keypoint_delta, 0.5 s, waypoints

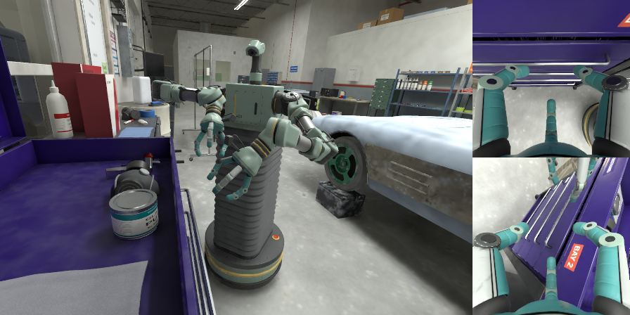R -81 249 776, 2 70 -71, -86 -36 -37, 80, tips 0 -48 146, 41 24 147, -42 24 147. L -33 304 592, -69 69 -21, -58 -36 73, 79, tips 0 48 146, 41 -24 146, -41 -23 146. Camera 427, 2 33 94, 100 -5 0

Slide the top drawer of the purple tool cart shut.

R499500500505502501497499498t500499501i500500500m500500500 L506493501497499504502503497t500500501i500499500m500500500
